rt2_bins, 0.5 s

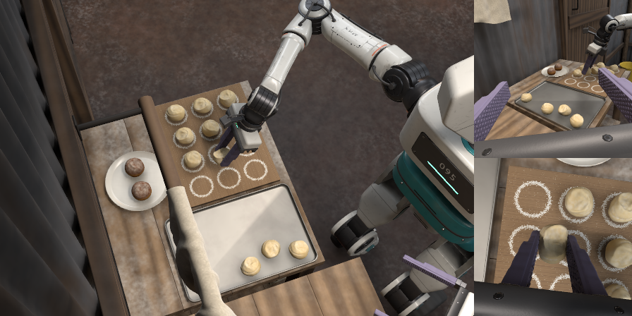R 448 -445 78, 37 -11 -92, -30 -95 0, 38. L 396 124 315, 38 -92 -13, -92 -38 6, 128. Base. Camera 918 190 1639, -28 -35 -89, -81 58 3

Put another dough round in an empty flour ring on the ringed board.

0 117 102 90 129 127 121 130 128 128 128 128 128 128 0 128 128 128
